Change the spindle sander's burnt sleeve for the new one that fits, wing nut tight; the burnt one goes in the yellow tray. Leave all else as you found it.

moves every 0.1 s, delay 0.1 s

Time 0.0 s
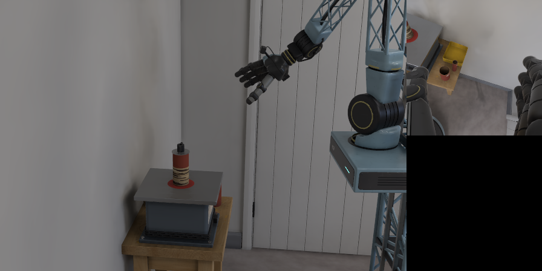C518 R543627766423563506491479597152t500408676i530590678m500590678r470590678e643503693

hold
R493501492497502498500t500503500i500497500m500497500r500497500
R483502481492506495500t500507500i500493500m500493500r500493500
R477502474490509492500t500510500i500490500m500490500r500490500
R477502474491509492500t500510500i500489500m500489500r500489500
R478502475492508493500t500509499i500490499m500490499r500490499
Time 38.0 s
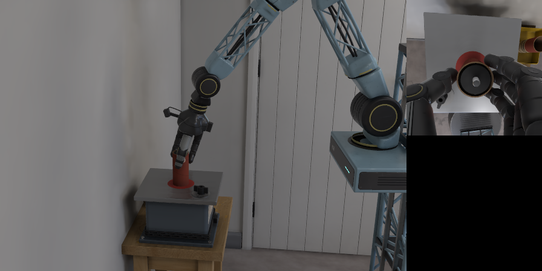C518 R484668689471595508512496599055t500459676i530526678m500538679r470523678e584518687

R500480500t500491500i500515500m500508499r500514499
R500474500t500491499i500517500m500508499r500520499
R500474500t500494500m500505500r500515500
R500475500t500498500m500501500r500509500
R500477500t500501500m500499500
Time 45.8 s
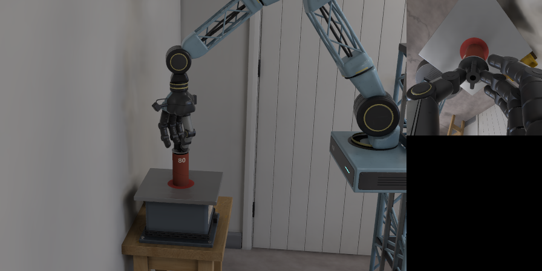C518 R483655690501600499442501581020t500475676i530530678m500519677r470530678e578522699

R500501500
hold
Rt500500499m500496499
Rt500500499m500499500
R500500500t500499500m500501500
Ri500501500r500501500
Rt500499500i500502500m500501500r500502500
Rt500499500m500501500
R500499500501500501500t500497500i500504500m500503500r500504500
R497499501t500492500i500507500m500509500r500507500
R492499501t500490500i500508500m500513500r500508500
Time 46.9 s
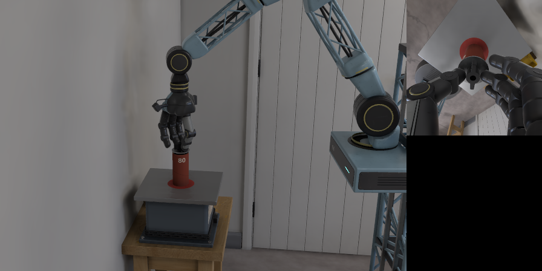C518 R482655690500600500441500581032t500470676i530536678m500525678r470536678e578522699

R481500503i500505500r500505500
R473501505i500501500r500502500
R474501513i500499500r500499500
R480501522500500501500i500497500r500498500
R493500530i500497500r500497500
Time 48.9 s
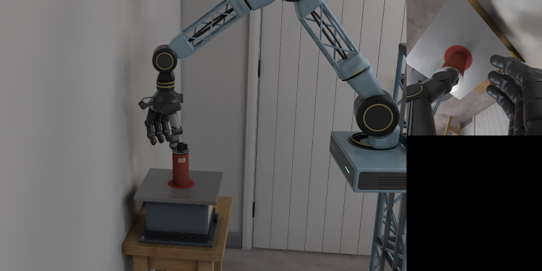C518 R472656701500600500442500581050t500461676i530534678m500535678r470535678e571527703

R526500518t500504499
R531500505
R529500490
R521500478
R509500471
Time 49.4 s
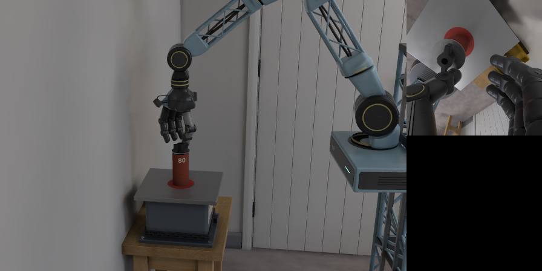C518 R484656701499600500442500581045t500466675i530534678m500535678r470535678e580521703

R498500471t500497501
R495501481
Rt500496501
hold
hold
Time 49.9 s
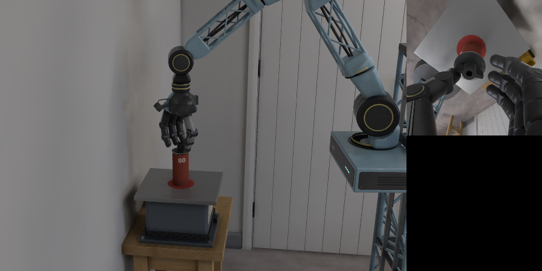C518 R484656693500600500441500581048t500463676i530534678m500535678r470535678e579521699

R487500495
R475500493e482512502
R469501500t500501500
R473501513
R483500523
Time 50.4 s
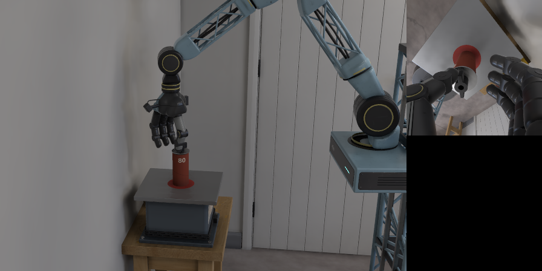C518 R472656694500600500441500581050t500461676i530534678m500535678r470535678e571526701

R494500529t500503499
R509500528
R521500523t500504499
R529500510
R531500498
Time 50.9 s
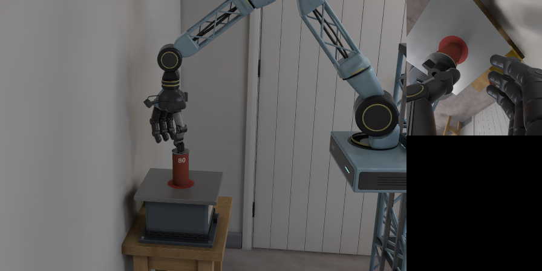C518 R479656704500600500442500581046t500466675i530534678m500535678r470535678e575524705

R525500484
R515500474
R501500470t500498501
R489501472t500497501
R477501481t500496501
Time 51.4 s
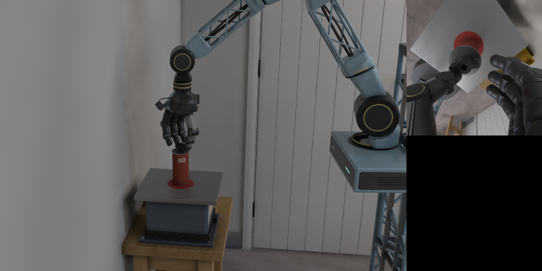C518 R482656692500600500441500581046t500465676i530534678m500535678r470535678e578522700

R470500493
R471500508
R477500520e485512512
R489500528
R502500531
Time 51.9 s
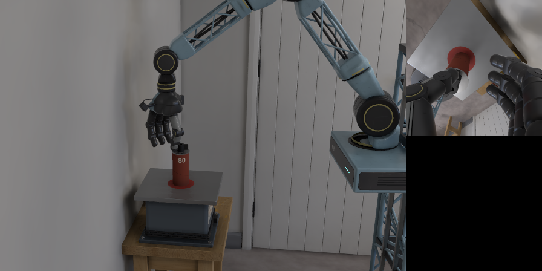C518 R471656699500600500441500581051t500460676i530534678m500535678r470535678e570527703

R516500525t500503500
R526500516
R530500503t500502500
R529500489
R520501477
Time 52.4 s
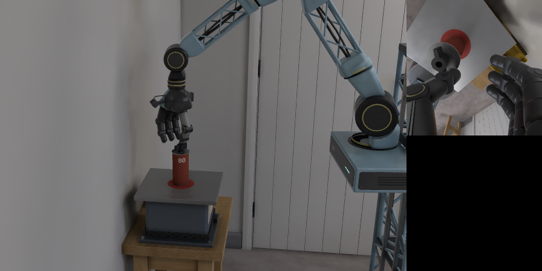C518 R482656703499600500442500581046t500465676i530534678m500535678r470535678e578522704

R509501471t500499500
R493500472t500498500
R484500476500499499500
R489500484500495500500t500497500
R501499491500490500500
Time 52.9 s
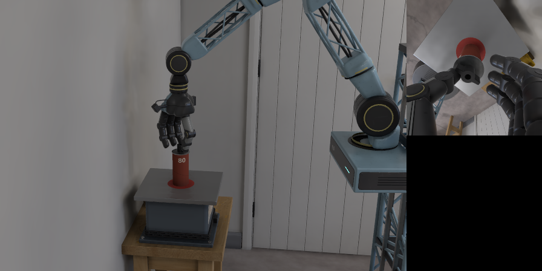C518 R481657690500600501437499578048t500463676i530534678m500535678r470535678e577523699

R508499497499489500500
R507500500499490500500
Rt500501500
R501499500500498500500
hold
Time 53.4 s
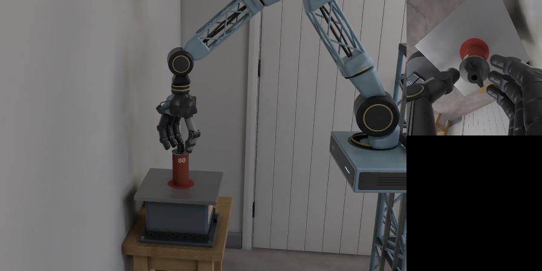C518 R484656690500600500429500570048t500463676i530534678m500535678r470535678e578522700

hold
Rt500511500m500494501
Rt500511501m500493501
Rt500511501m500493500
Rt500512500m500491499
Rm500491499
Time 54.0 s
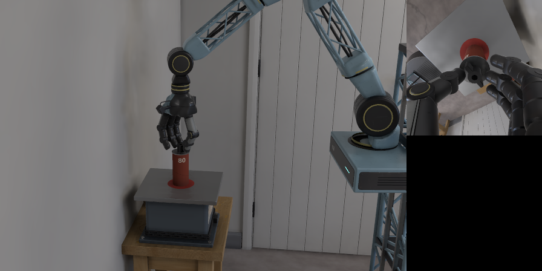C518 R484656690500600500429500570025t500477677i530534678m500525678r470535678e578522700

Rt500506499m500491499
Rt500506499m500492499
Rt500508498m500491498
Rt500510497
Rt500512496
Rt500514494
Rt500515493
R500500501500503500500t500516493
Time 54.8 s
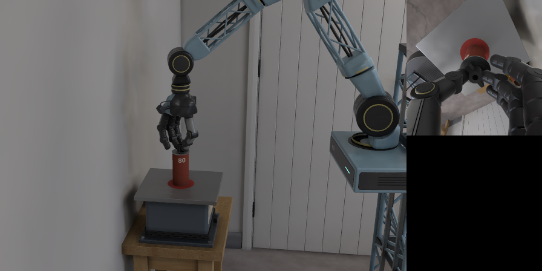C518 R484657689500600500429500570018t500481676i530534678m500522678r470535678e578522700

R499499501500514500500
R499499501500527500500
R499499501500534500500e500499492
R499499502500535500500
R499499502500535500500
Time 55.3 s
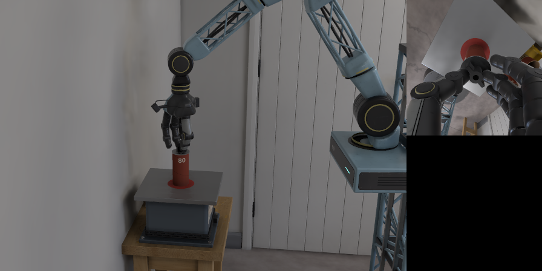C518 R484657689500600500472500596018t500481676i530534678m500522678r470535678e578521697

R499499502501535500500
R499499502501535500500
R499499503500534500500
R499499503500529500500
R500499503500522500500t500500501
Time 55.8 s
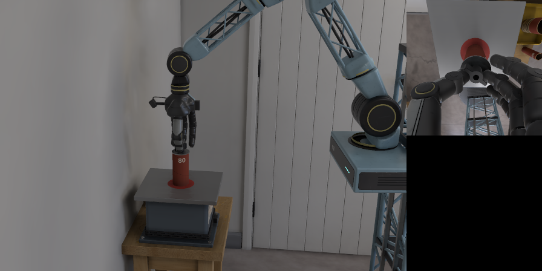C518 R483657689500600500524500597019t500481676i530534678m500523679r470535678e578521691

R500499503500517500500
R500499503500513500500t500501500
R500500502500508500500t500504499
Rt500507497
Rt500509496
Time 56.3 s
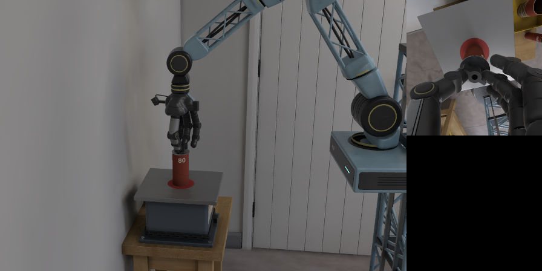C518 R483656689500600500540500592020t500479676i530534678m500522679r470535678e579521690

hold
Rt500502499m500493498
R500500502501498500500t500501500m500498499
R500500501501495500500t500500501m500501500
R500500501500496500500t500499500i500501500r500501500
Ri500502500m500501500r500502500
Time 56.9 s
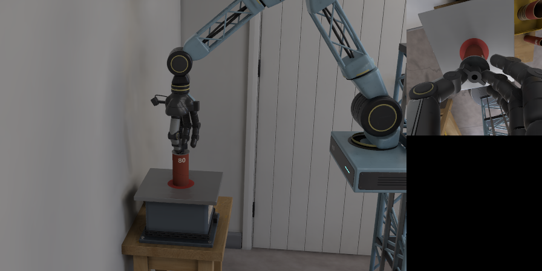C518 R483656690500600500535500594023t500477677i530535678m500523679r470535678e579521690

R500500501t500499500m500501500
R500499500t500497500i500504500m500504500r500504500
R500491500t500492499i500507500m500508500r500507500
R501481501t500484499i500509500m500512500r500510500
R505469500500500503500t500483499i500511500m500513499r500511500
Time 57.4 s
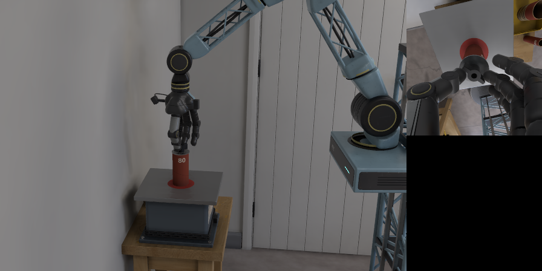C518 R484651690499600500535500594042t500467676i530543678m500532679r470544678e581520690

R510463499500500506500t500485499i500511500m500512499r500512500
R519463499500500511500t500488500i500512500m500512500r500512500
R525469500500500514500t500489500i500512500m500512500r500512500
R528472500500500516500t500489500i500512500m500512500r500512500
R528473500501500516500t500488500i500511500m500511500r500511500
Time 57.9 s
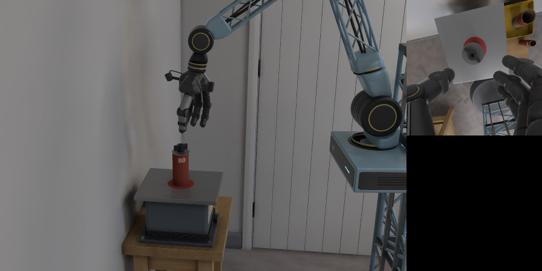C518 R493635690479598499534508594074t500451676i530558679m500548678r470559678e607508691

R528473500501500516500i500507500r500507500
R523478499500500513500t500495500i500502500r500502500
R513488500r500499500
R502498500500500502500i500498500r500498500
Ri500497500r500497500
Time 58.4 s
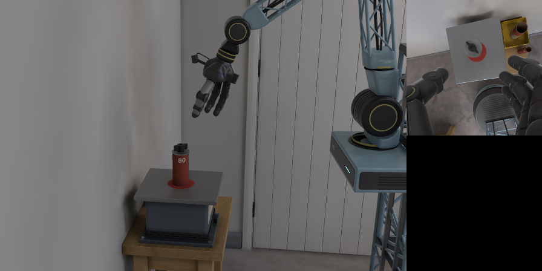C518 R501627690462592500532514594088t500443676i530564679m500555679r470565678e628504691

Ri500497500r500497500
Ri500497500r500497500
Ri500497500r500497500
Ri500497500r500497500
Ri500496500r500497500
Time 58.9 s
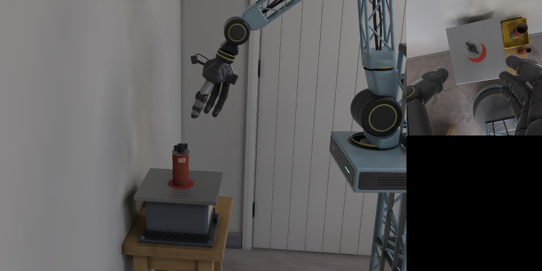C518 R501627690462592500532514594089t500443676i530559678m500555679r470560678e627504691

Rr500497500
Ri500497500r500496500
hold
Rr500497500
hold
